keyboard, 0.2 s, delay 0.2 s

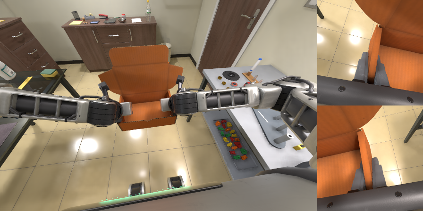R 54 388 318, -9 77 63, 99 0 14, 9. L -164 386 288, -9 77 64, 99 0 15, 9. Base. Head -8 52. Camera 492, 0 78 62, 100 0 0

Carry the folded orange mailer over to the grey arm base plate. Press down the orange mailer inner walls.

R> x9 L> x9 B 11 0 0.0
